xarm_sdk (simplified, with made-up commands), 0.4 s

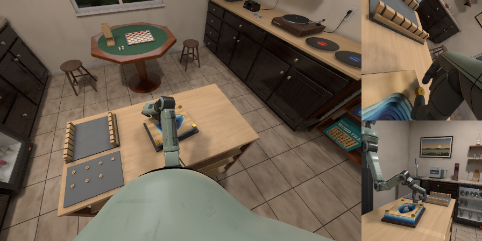R 674 88 80, 24 -8 -97, 49 87 5, 17, tips 22 31 129, 23 82 131, 8 52 89, -13 49 79. Base. Camera 103 -11 796, 59 -9 -81, -15 -99 0
arm.set_servo_cartesian([673.9, 87.9, 80.4, 177.3, 14.4, 150.2])
arm.set_gripper_position(123)
arm.move_thumb(22.2, 31.3, 129.0)
arm.move_index(22.8, 82.0, 131.0)
arm.move_middle(7.9, 52.2, 89.4)
arm.move_ring(-13.4, 48.5, 79.5)
base.move(0.0, 0.0, 0.0)

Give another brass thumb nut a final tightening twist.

arm.set_servo_cartesian([591.9, 78.5, 92.8, 176.8, 17.5, 163.0])
arm.move_thumb(21.7, 31.8, 129.1)
arm.move_index(23.3, 81.6, 131.1)
arm.move_middle(7.9, 52.2, 89.6)
arm.move_ring(-13.3, 48.2, 79.1)
